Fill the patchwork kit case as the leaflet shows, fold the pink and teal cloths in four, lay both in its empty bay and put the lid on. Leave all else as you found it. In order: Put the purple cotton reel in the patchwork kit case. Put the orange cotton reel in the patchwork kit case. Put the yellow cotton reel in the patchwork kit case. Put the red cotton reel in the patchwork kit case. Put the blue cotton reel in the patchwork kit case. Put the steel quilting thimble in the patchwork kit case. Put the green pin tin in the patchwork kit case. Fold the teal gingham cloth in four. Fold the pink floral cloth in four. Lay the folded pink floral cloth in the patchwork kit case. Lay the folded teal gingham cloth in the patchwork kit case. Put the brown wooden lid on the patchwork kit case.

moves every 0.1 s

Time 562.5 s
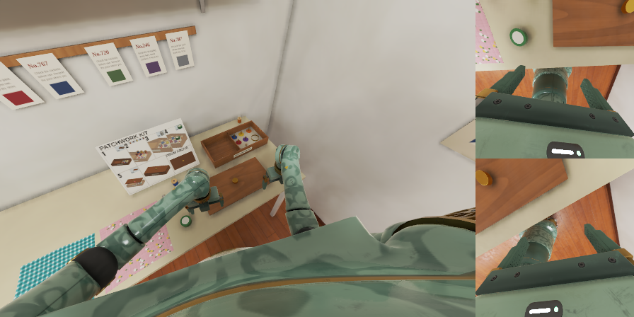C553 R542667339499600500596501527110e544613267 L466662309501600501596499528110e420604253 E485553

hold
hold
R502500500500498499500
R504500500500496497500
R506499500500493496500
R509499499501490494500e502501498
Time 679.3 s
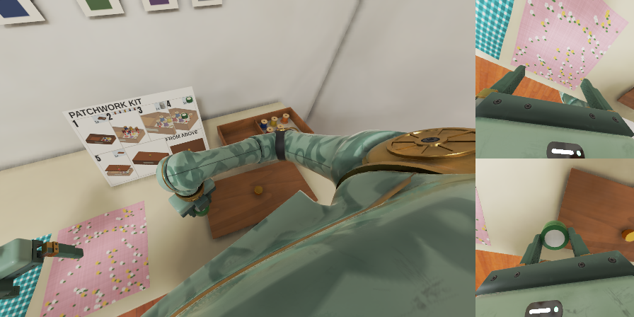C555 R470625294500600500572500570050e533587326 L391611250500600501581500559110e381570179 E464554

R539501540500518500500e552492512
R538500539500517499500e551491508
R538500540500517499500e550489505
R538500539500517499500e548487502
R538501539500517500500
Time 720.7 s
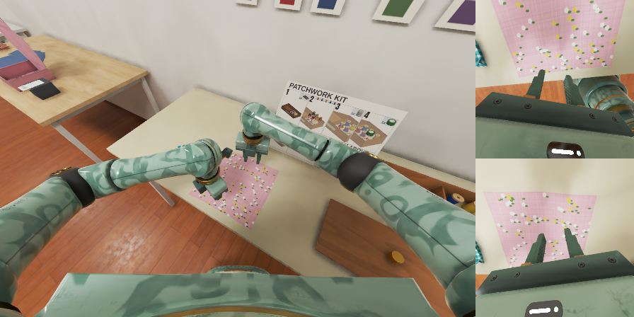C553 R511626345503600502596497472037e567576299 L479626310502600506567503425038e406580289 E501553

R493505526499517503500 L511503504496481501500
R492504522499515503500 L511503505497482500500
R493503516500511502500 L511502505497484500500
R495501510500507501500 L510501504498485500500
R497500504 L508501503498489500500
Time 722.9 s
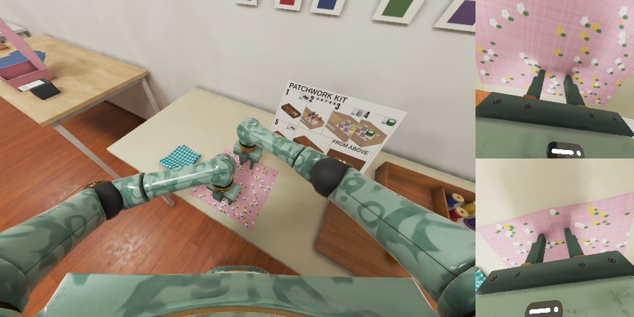C553 R507648353499600501588501453037e551579297 L486648312500600500588500452038e418589286 E501553

hold
L500502500500499501500
hold
hold
hold
R500503500 L500503500500500500500
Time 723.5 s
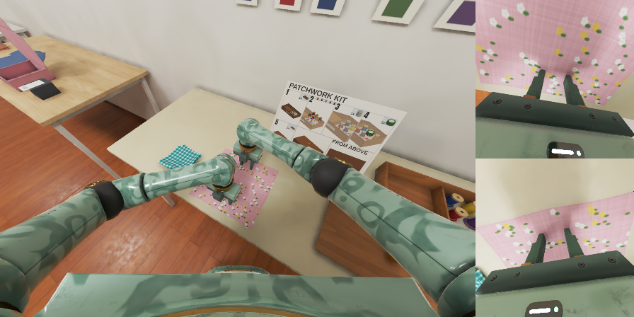C553 R507648353500600501588501453037e552579297 L486648312500600500588500453038e418589287 E501553

R500504500500500500500
hold
L499504500
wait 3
R501504500500500500500 L499503500499500500500
hold
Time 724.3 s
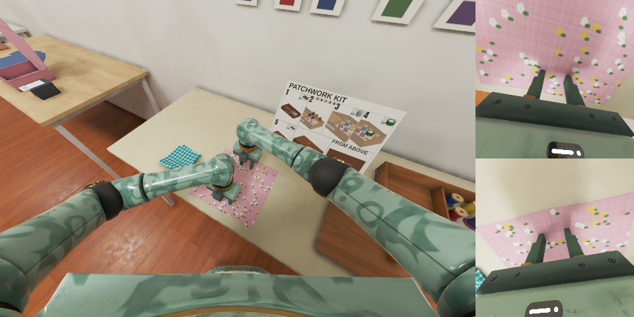C553 R507648353500600500588500453037e551579297 L486648312501600500588499453038e417589286 E501553

hold
L500504500
L500504500500500500500
hold
hold
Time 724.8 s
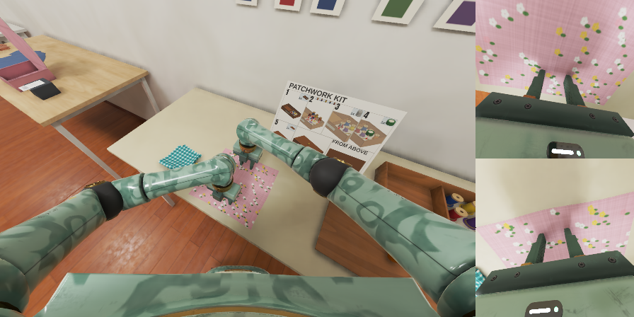C553 R507648353500600500588500453037e551579298 L486648312501600500588499453038e418589287 E501553

R500504500500500500490 L499504500499500500490
R500504500500500500490 L499504500499500500490
R501504500500501499490 L499504500500501500490
R501504499500500499490 L499503500500500500490
R501505499500499500490 L500504499500500500491
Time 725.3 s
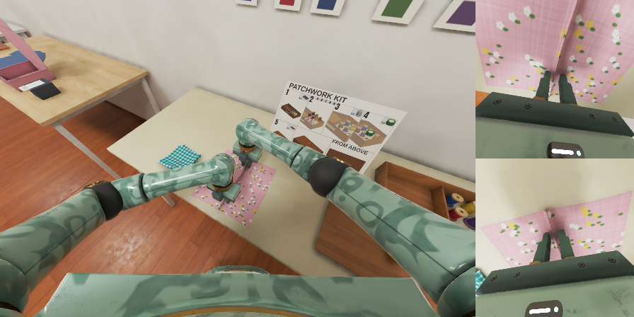C553 R507648353500600500588500452018e551579297 L486648312501600500588499452018e417589286 E501553

R501505499499500500491 L500504500499500500491
R502504499499501500492 L500504499499500500495
hold
R502504499500500499495
hold
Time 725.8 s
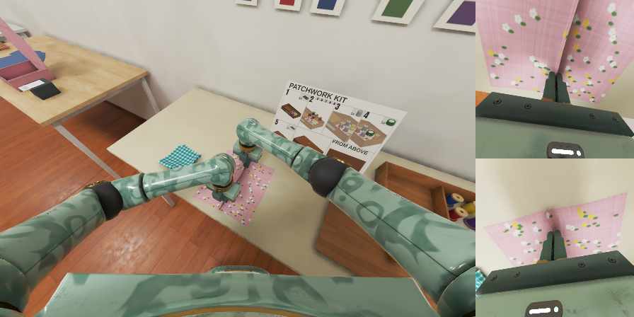C553 R507648353500600500588500452002e551579297 L486648312501600500588499453002e417589286 E501553

R501504500
hold
hold
R501498500 L499497500500500501500
R500491500500500500500 L498490500
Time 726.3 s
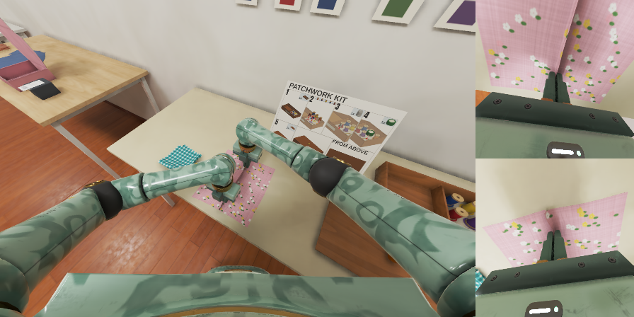C553 R507648353500600500588500453002e551579297 L485647312500600500588500452002e417589286 E501553

R495478503501500502500 L495478503501500503500
R490468505502500504500 L490469505502500504500
R483462509503500506500 L483462510503500506500
R477460512504500508500 L477459513504500508500
R475458513504500508500 L475457514504500509500
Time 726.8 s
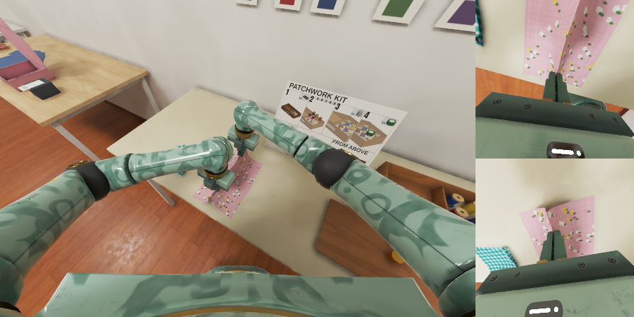C553 R499630357491599505588511453002e552574300 L477629316491599505587511453002e413579293 E501553

R475457513504500508500 L475457514504500509500
R476459512505500508500 L477459513504500508500
R480464511504500507500 L480463511504500507500e492468511
R490477505503500506500 L489476506503499506500
R501491499502500505500 L500491499502499505500
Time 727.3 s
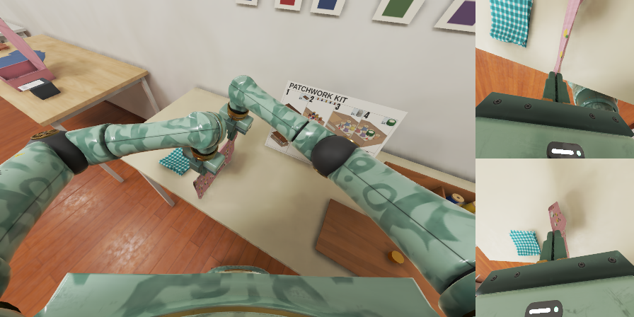C553 R490613362479597511585524454002e550567303 L468612321479597512586524454002e409562300 E501553

R514509492 L514507493
R522519488 L522518488
R525525485 L526524485
R526525485 L526526484
R526525485 L526525485e525522496
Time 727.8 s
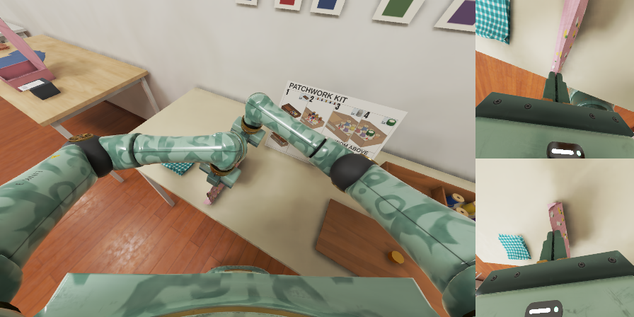C553 R502623356477597512585526454002e563577299 L480623315477597512585526455002e419567301 E501553

R527525484 L527525485500501500500e525523494
R526525484 L526524485e525521494
R526526485 L526525485e525520493
R526525486 L526525485e525520491
R527525485 L526525485
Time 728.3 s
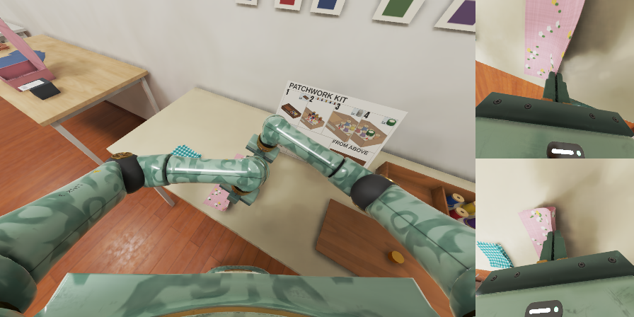C553 R516636348477597512585526454002e576585290 L494636308476596512585526454002e433578298 E501553

R526524485 L526524485
R524523486 L524523486
R519518489 L519518489
R513512492 L513512492
R506506496 L506506496
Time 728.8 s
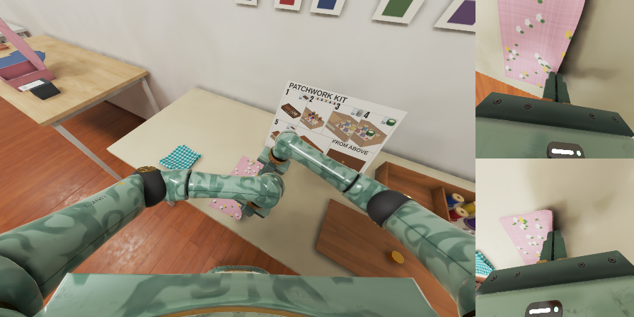C553 R526646343478597512585525454002e585590282 L504646302476596512585526454002e444584293 E501553

L502502498
hold
hold
hold
R500499500500500500522 L499499500500500500522
R501499499 L500499499
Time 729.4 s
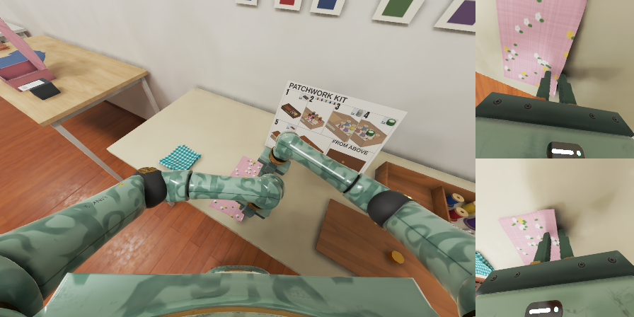C553 R526646343478597512585525454024e586590282 L504646302477597512585526454024e444585293 E501553

R505499497 L505499497
R511499493 L512499494
R518496490 L518496490
R521491488 L521491488
R515479491e521489496 L514478493
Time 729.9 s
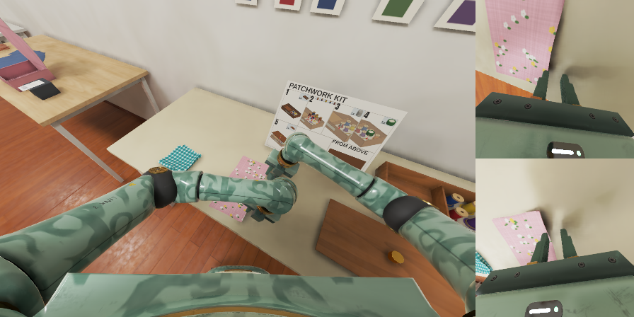C553 R533643339478597512585526454024e593589279 L511643298477597512585526454024e451584293 E501553

R505471494500499500500e515486503 L505469499
R498474496500498500500 L498474504500502499500
R496484495500495499500 L495484506499505499500
R497492495501491499500 L494491509498510499500
R497495495501486498500 L493494512497515499500e486505500
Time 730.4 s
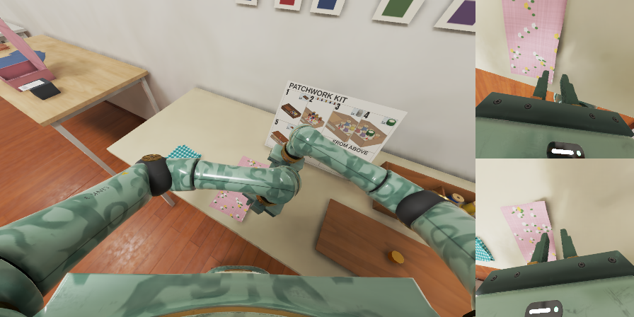C553 R533634336477597511589525463024e597584280 L510633301480597513580524445024e449578297 E501553

R496496494502483497500 L491497514497518498500
R495496494502481497500 L489498516497519498500
R495496493502482497500 L489498517497519498500
R495497493502481497500 L489498517497519498500
R494498492502481497500 L488499517497519497500
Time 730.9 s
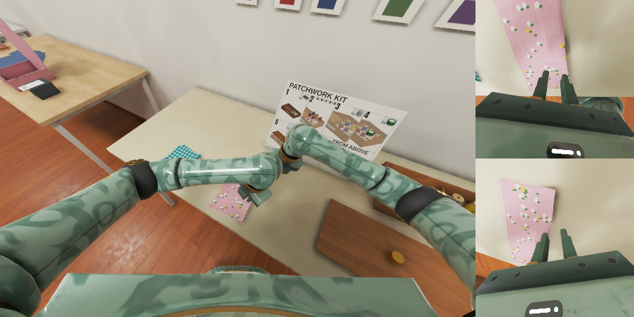C553 R530632333479598508598521496024e596583282 L505631310488598513557517420024e440581296 E501553

R494498491502481497500 L488499517497519497500
R494498491503481497500 L488499517497519498500
R495498492503481497500 L489498517497519498500
R495498492502482497500 L489498517497519498500
R495498492502482497500 L488498517497519498500e487503496
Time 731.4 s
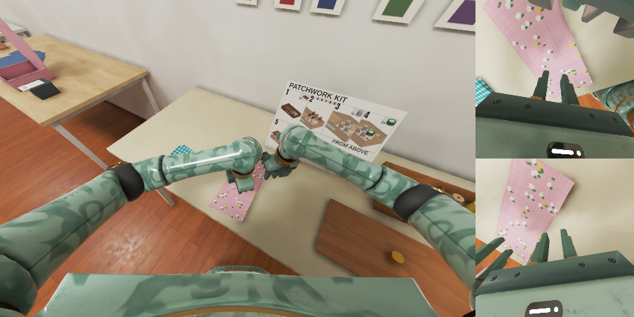C553 R527631328482598506594515530024e595583283 L499631319497599510527510404024e431582295 E501553

R494498491502481497500 L488498516497519498500
R494498491502481497500 L488498516497519497500
R494498492502481497500 L489498517497519497500
R495498492502481497500 L488499517497519498500
R495498492502481497500 L489498517497519498500
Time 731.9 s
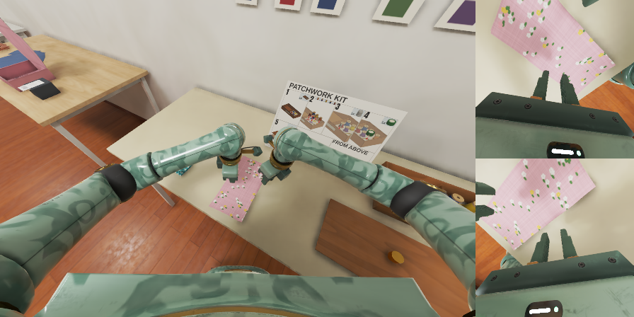C553 R524631324486599504577508564024e594582285 L492630329504600503489504401024e425582294 E501553

R494498492502482497500 L488497517497519497500
R494498492503482497500e495503501 L488498516497519497500
R495498491503482497500e495503500 L488498516497519498500
R495498492502483497500 L489498515498518498500
R495498493501485498500 L491498513498515498500
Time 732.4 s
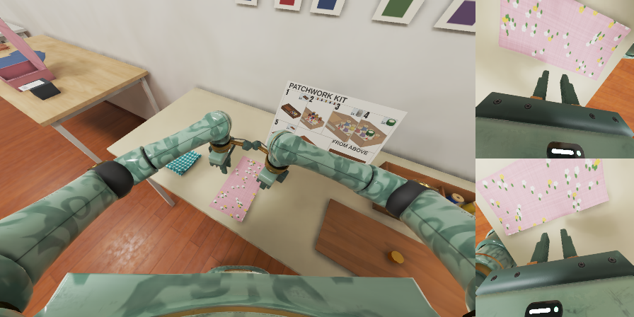C553 R522630320490599505555502583024e592583285 L486629337508600497461500408024e423581295 E501553

R497499495501489498500 L493499509498511498500
R498499497501493499500 L496499505499507499500
L498499502
R500500499500499500500 L499499501500501500500
L500499500
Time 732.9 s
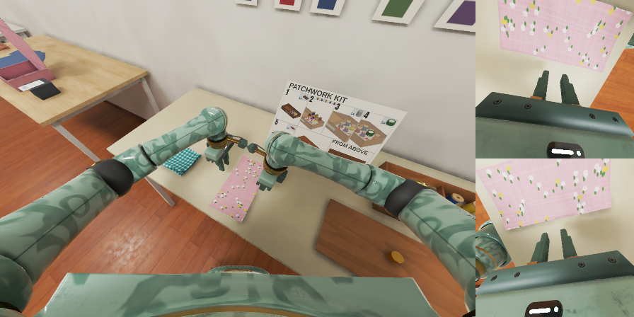C553 R521630319490599505547500588024e591583286 L484629339509599494452499412024e424580295 E501553

hold
hold
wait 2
R498503501500500500540 L502504499500500500540
R496508502500500500540 L504509497500500500540
R493517503500500500525 L508517495500501500540
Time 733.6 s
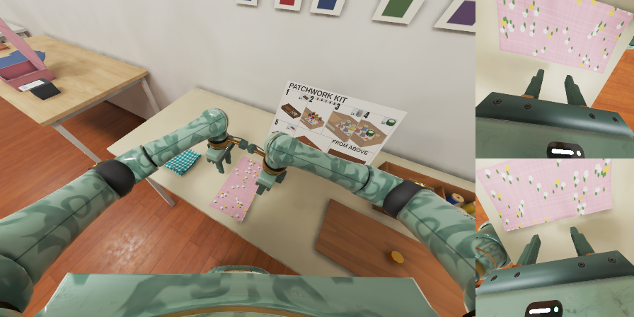C553 R520631320491599505548501588064e590584286 L485631338509599494453499412057e424581295 E501553

R489523505 L511523494500501501513
R487528507501501500500 L513528492
R487529507 L513529492500501500500
R491524505 L510525494
R495518503 L506519496
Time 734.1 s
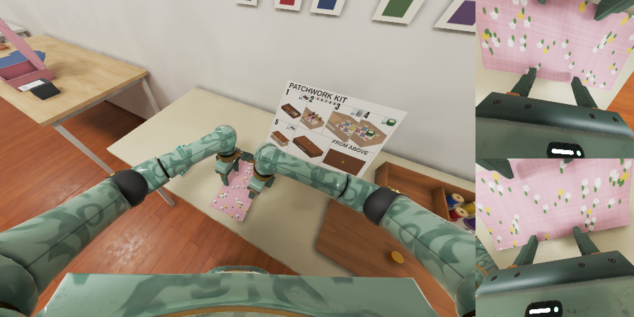C553 R515645323491599505548500588069e582590284 L492645335508599494451498413070e431586292 E501553

R497512501 L502512498
R499510500500501500500 L501509499
L500507499
hold
R500506500
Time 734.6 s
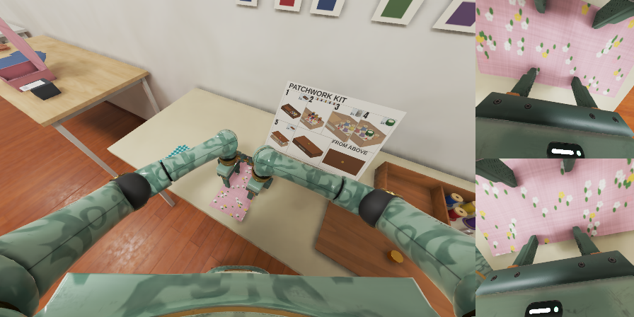C553 R514648324491599505549500587069e581591284 L492648336509600496451500413070e432587292 E501553

hold
R500506500500500500490 L499506499498500500490
R500505500500500500490 L499505499499501500490
R501505499500501500490 L499505499499501500490
R501504499500500500490 L499505499499500500490
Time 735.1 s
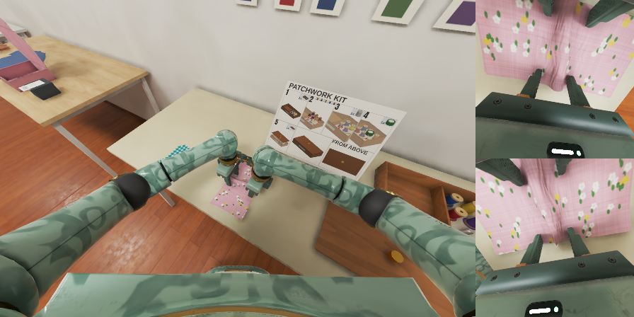C553 R514648324490599505549500587050e581591284 L492647335509599496451501413050e432588291 E501553

R501504500500500500490 L499504499499499500490
R501505500500500500490 L499504499499500500490
R501505500500501500490 L499504499499501500490
R501505500500501500490 L499504499500501500490
R501505499499500500490 L499504500500500501490
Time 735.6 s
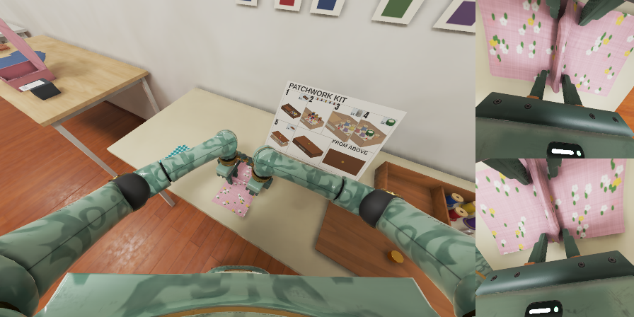C553 R514648324490599505549500587021e581591284 L492647335509599496450501413021e432588291 E501553

R501505499499500500490 L499504500499500501490
R501505499500500500490 L499504500499500500490
R501505499500500500490 L499504499499500500490
R500505499499500500494 L499504499500500500490
R500505499499500500494 L499504499500500500494
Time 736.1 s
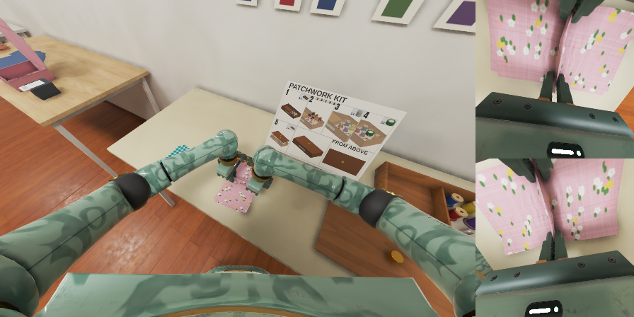C553 R514648324490599505549501587003e581591284 L492647335509599496450501413003e432588291 E501553

L499504499499500500495
hold
hold
R501499499 L499499500500499500500
R501493500500500499500 L499493500
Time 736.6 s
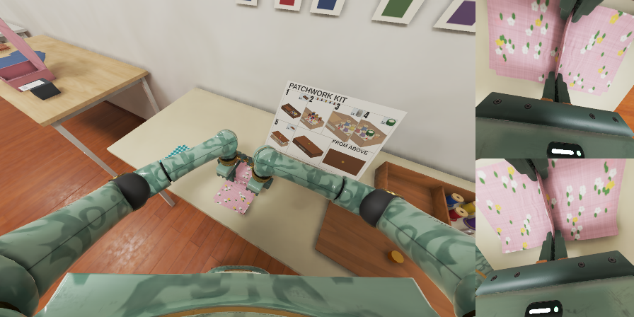C553 R514647323491599505549501587003e581591284 L492647335509599495451501413003e432587291 E501553

R502484503 L501484503499499500500
R503477505 L503477505499499500500
R504479506 L504479506
R503486505 L503485505
R502493503 L501493503
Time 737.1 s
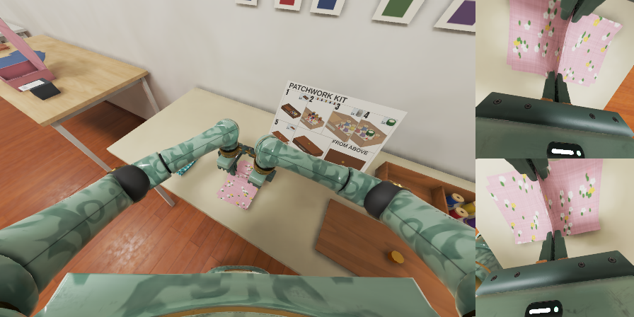C553 R515639326491599505549500587003e583587287 L494638337509599495451500413003e432584294 E501553

hold
hold
hold
R501496502501500499500 L501496503501499500500
R504490506502500498500 L504490506503499499500
R508480513505500497500 L507480513505500497500
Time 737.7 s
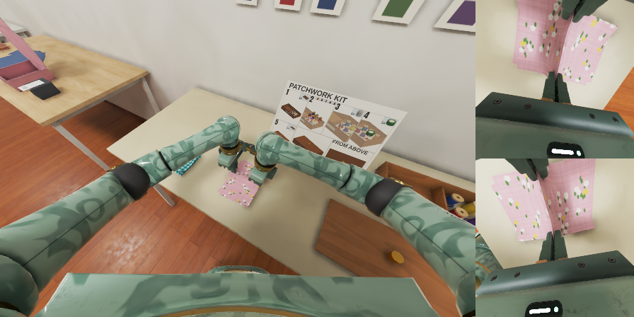C553 R517636328493599507549497587003e583585288 L495635339510599497452502412003e433583295 E501553

R511472518507500496500 L510472518507500496500
R512466522508500495500 L513465522508500495500
R514464523509500495500 L513464523509500495500
R513464523509500495500 L513464523509500495500
R511469519508500495500 L511469519509500495500
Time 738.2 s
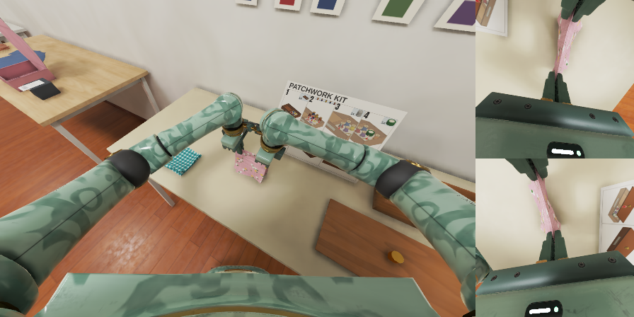C553 R523618339501597522548480585003e586576294 L501618351519598512453520414003e434576299 E501553

R505482509506500496500 L505482509507500497500
R498495497504500498500 L499495498504500498500
R492509486502500499500 L493509486
R489518480 L489518479501500499500
R486522476 L486523476
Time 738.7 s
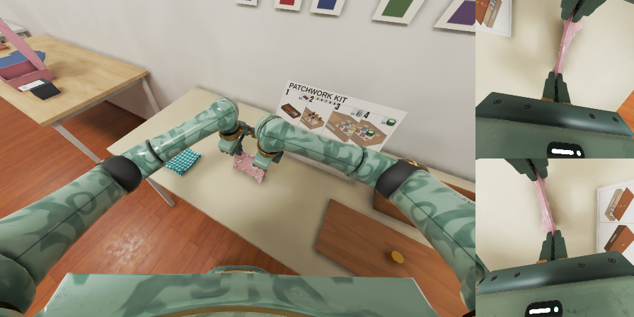C553 R521620335504596527547474584003e585576294 L499620346522596518454526415003e429578297 E501553

R486522475e493519491 L486523475
R486522475 L487523475
R486523475 L487523475
R486523475 L486523475
R486523475 L486523476
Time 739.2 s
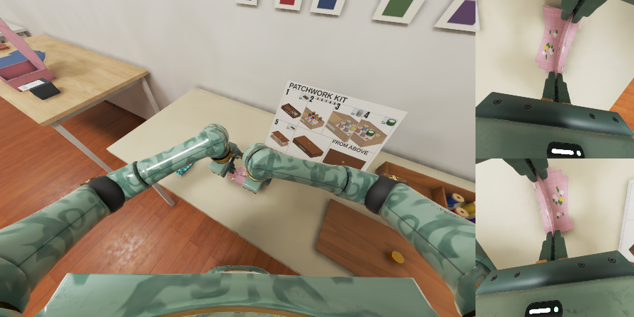C553 R513632322504596527547474584003e581584289 L492632334522596518454526415003e418587288 E501553

R486523475 L486523476
R486522476 L487522475
R487522477 L487522476
R488521477500499501500 L488521477e487512480
R491516482 L490516482e490509483
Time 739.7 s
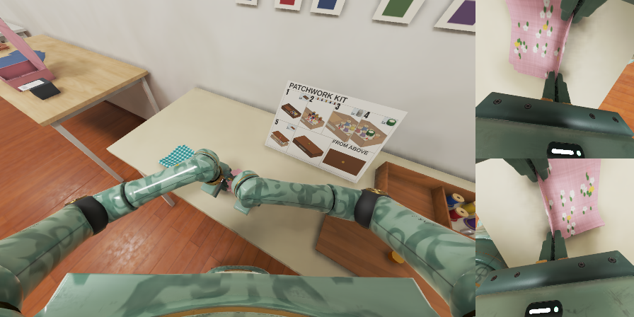C553 R507644310504596527547475585003e576592284 L485643321522596518454526415003e410593278 E501553

R494510488 L494510488
R497504494 L497505495
hold
hold
hold
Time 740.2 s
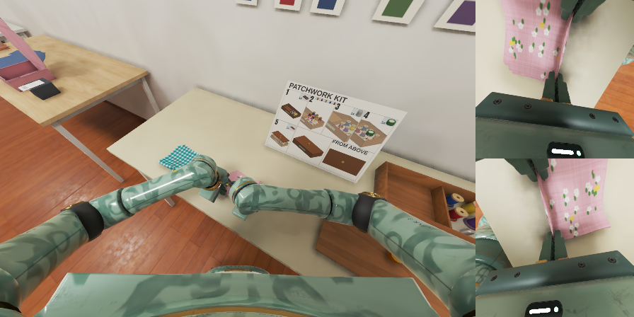C553 R506646308503596527547475585003e575594283 L484645319522596518454526415003e408595275 E501553

L500500500
R500500500
R500500500500501500521 L500500500500501500521
hold
R498500497 L499500498
R496499493 L496499493
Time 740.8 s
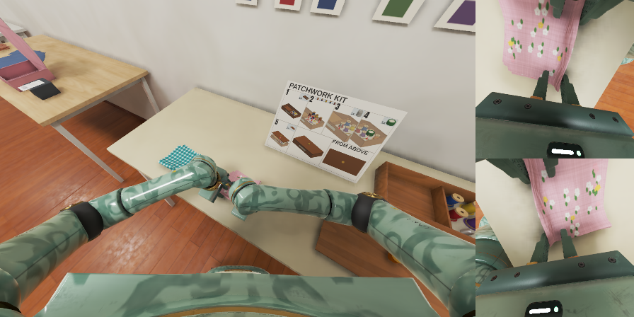C553 R505646307503596527548475584024e575594282 L483645319522596517453526416024e408595275 E501553

R492499487 L492499486
R489498480 L489498479
R488494478 L488494477
R489487480 L489486481
R495478488 L491477489
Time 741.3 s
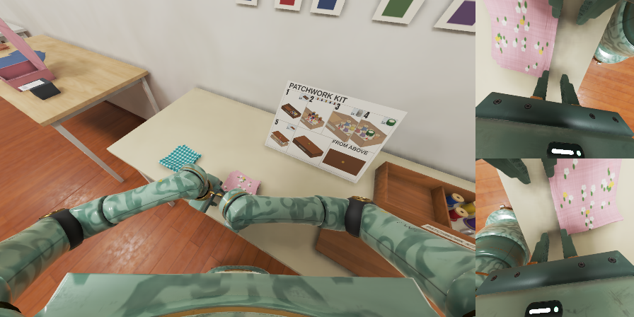C553 R500642298503596527547475584024e570596281 L478641309522596518453526416024e400594271 E501553

R502469497500500499500 L491471500
R505471509499500498500 L484474511500500501500
R501484520498501497500 L474484520500500502500
R493495527498502495500 L465493526500500502500
R483499529497502494500 L459498530501501502500
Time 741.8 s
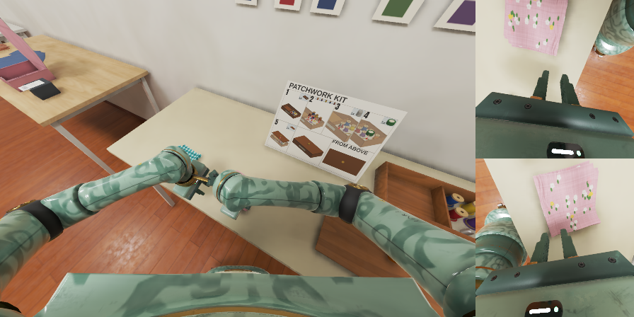C553 R499633306509597525547474584024e566592287 L465632318520596518452525416024e392586273 E501553

R481499525498501495500 L456500531501501502500
R486499517499500497500 L456500532501501502500e484489494
R492499509 L457499533501501502500
R497500503 L459499532502501502500
L458499533
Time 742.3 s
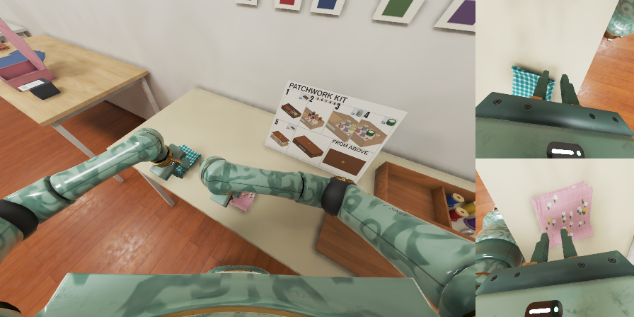C553 R493633312513597523547474584024e557589290 L443632334517597520450526418024e384579270 E501553

L459500533501500502500
L461499533501500502500
L466499530502501502500
L473499523
L482499515
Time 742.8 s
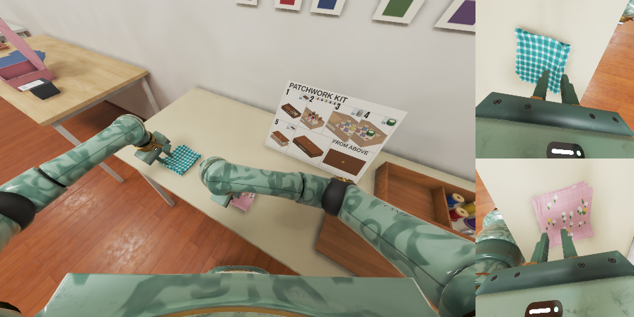C553 R493633312513597523547474584024e557589290 L425632349515597521448526418024e384576273 E501553

L490499508501500501500
hold
hold
hold
L500500500
hold
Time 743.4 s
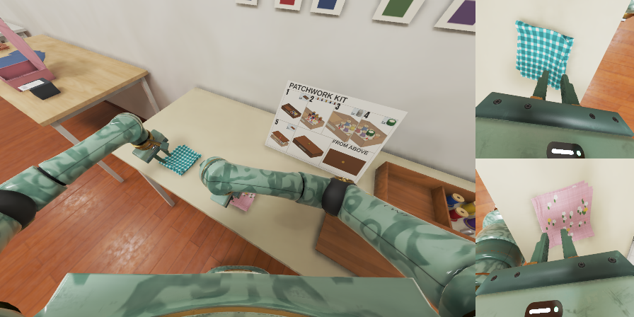C553 R493633312513597523547474584024e557589290 L423632351514597522448526419024e384576273 E501553

hold
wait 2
R500504500500500500532 L501504499500500500532
R501510500 L502510499
R501519499500499500500 L503519499500501500500
R501524499 L503525500
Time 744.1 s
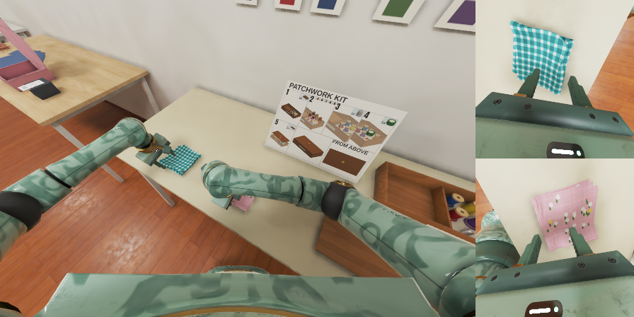C553 R494639312513597523546474585056e558591288 L424638351514597522447526419056e385577273 E501553

R502525500500499500500 L502525501
R502521501500499500500 L501521501
R501517501 L501516501
R500512501 L501512500
R500508501 L501508500
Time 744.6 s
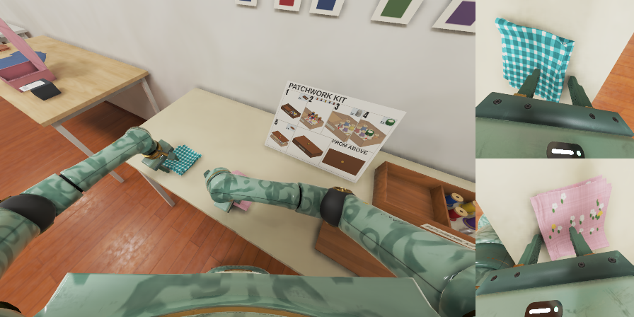C553 R494646313512597523545474585055e557594287 L424646352514597522447526419056e388581275 E501553

hold
hold
R500508501501501500460 L501508500500501500460
R500508501501501500460 L501507500501501499460
R502506505502501499460 L501507500501500499460
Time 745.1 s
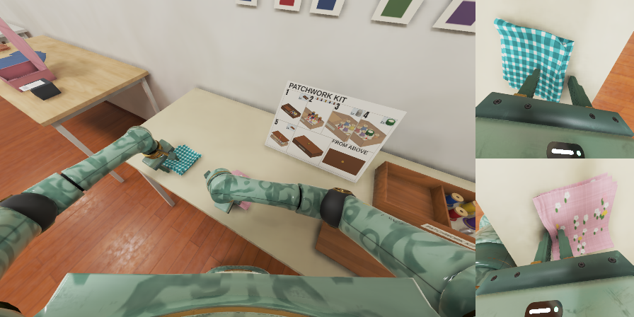C553 R494647313512597521546476586016e558594286 L424646352514597521446525419056e389581275 E501553

R501503503501500499485
hold
R500502500501501500500 L501507500501500499500
L502505503502500499465
hold
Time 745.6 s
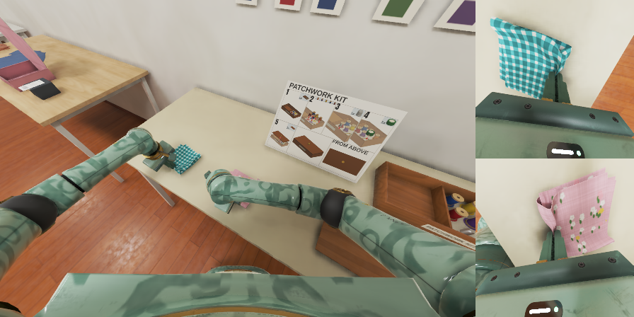C553 R494648313512597523546474585002e558594285 L425647351514597521447526419002e389582274 E501553

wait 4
L500500500
hold
hold
hold
L500500500
hold
hold
hold
